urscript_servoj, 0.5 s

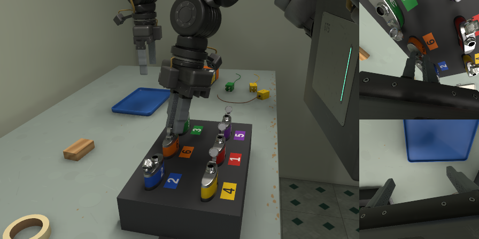R joints 129 28 -128 91 -72 33 147, 562 -289 154, 0 0 -100, 0 -100 0, 110. L joints 138 -4 -121 120 -53 22 66, 431 61 125, 20 16 -97, -64 77 -1, 15. Torso joints 565. Camera 337 614 396, 14 -90 -42, -99 -13 -4
servoj([2.2437, 0.4849, -2.2373, 1.5873, -1.2504, 0.5803, 2.5671]) # right
rq_move(0) # right
servoj([2.4157, -0.0621, -2.1107, 2.0894, -0.9272, 0.3763, 1.1582]) # left
rq_move(220) # left
set_torso([0.565])

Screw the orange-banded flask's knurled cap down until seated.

servoj([2.2428, 0.4836, -2.2373, 1.5867, -1.2500, 0.5796, 2.5678]) # right
servoj([2.3703, -0.1019, -2.1072, 1.9582, -1.0077, 0.5376, 1.5470]) # left
rq_move(185) # left
